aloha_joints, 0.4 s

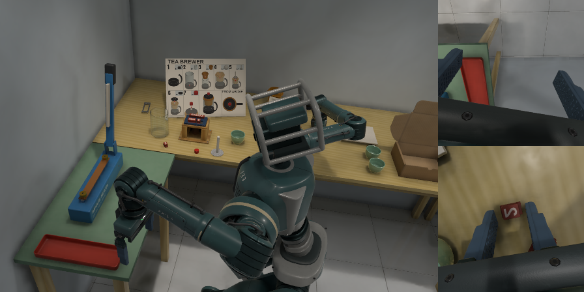R joints 83 143 -97 93 -98 89 128, -71 -673 787, -30 -1 -96, -5 100 1, 35. L joints 22 134 -5 103 135 -99 6, 284 435 1075, 0 0 -100, 0 100 0, 110. Torso joints 243. Base. Camera -98 962 1897, 26 -75 -61, -92 -37 7
[0.375, 2.336, -0.083, 1.804, 2.355, -1.724, 0.112, 1.00, 1.447, 2.491, -1.694, 1.630, -1.717, 1.556, 2.236, 0.32, 0.243, 0.000, 0.000, 0.000]

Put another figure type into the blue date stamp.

[0.375, 2.336, -0.083, 1.804, 2.355, -1.724, 0.112, 1.00, 1.447, 2.491, -1.695, 1.630, -1.716, 1.556, 2.236, 0.00, 0.243, 0.000, 0.000, 0.000]
